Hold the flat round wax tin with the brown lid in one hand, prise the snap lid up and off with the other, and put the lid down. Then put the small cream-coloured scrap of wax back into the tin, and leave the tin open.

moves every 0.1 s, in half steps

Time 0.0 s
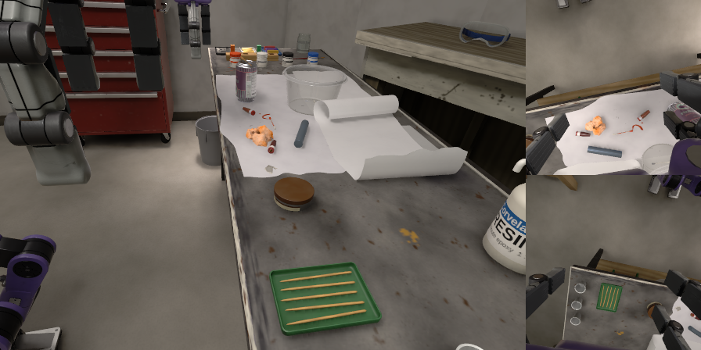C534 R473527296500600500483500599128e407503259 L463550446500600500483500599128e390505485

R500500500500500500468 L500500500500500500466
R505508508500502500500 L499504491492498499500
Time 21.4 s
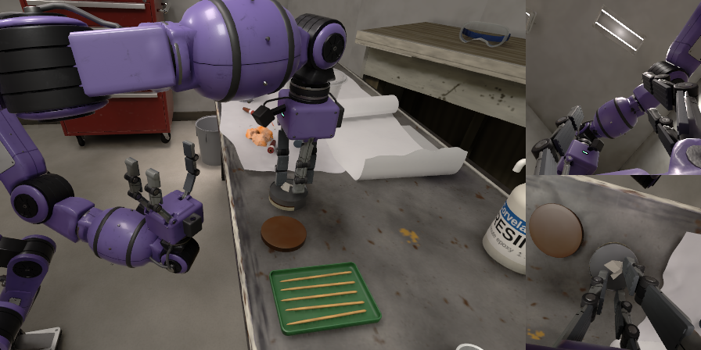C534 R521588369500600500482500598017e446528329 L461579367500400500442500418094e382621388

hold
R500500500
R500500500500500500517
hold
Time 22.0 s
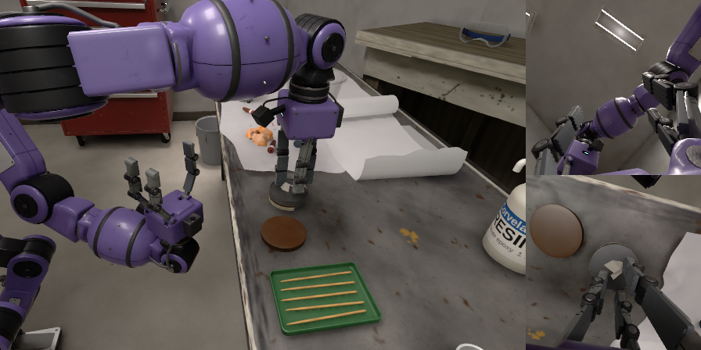C534 R521588369500600500482500598019e446528329 L461578367500400500442500418094e382621388

hold
hold
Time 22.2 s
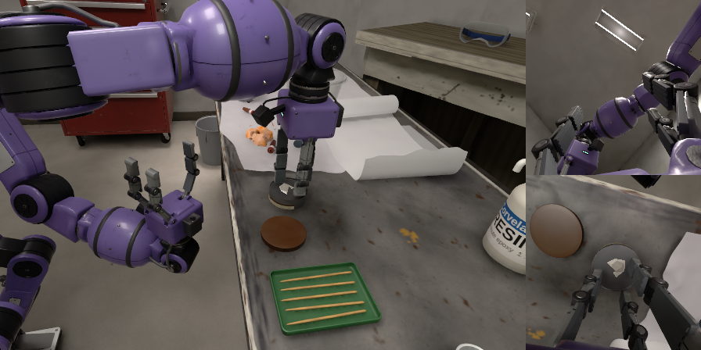C534 R521588369500600500482500598034e446528329 L461578367500400500442500418094e382621388

R500500500
R500486500
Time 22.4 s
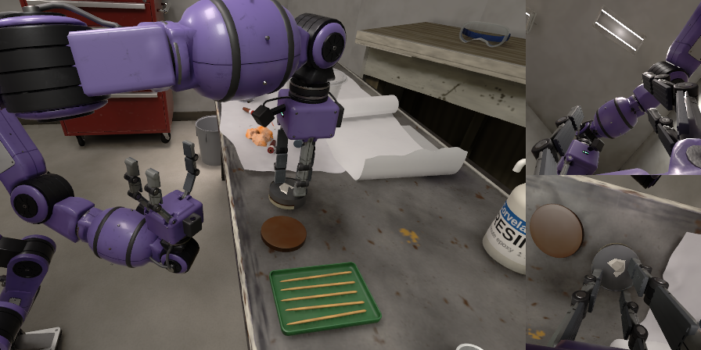C534 R521587369500600500482500598034e446528329 L461579367500400500442500418094e382621388

R498466499
R488444491
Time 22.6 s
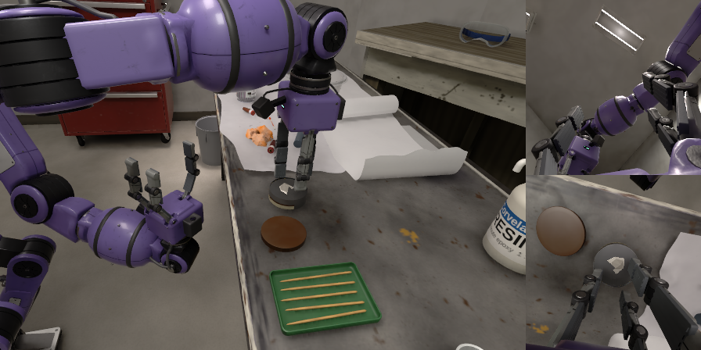C534 R520583368500600500482500598034e446527329 L461579367500400500442500418094e382621388

R476434480
R463436467
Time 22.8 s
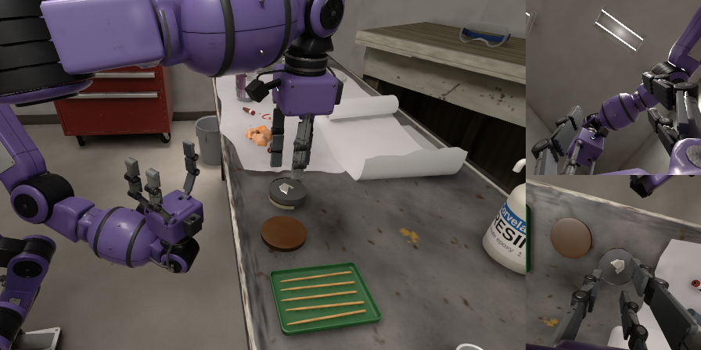C534 R517575366501600500482500598034e445522324 L461578367500400500442500418094e382621388

R457444462
R463458467
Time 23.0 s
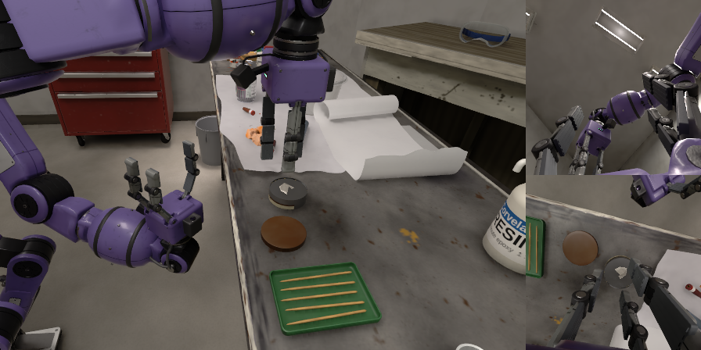C534 R512569362501600500482501598034e444517315 L461578367500400500442500418094e382621388

R474472477
R487488489
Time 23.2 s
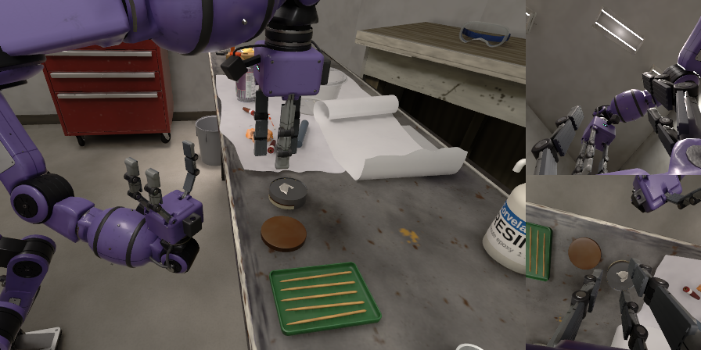C534 R510567360501600500482500598034e442515310 L461578367500400500442500418094e382621388

hold
hold
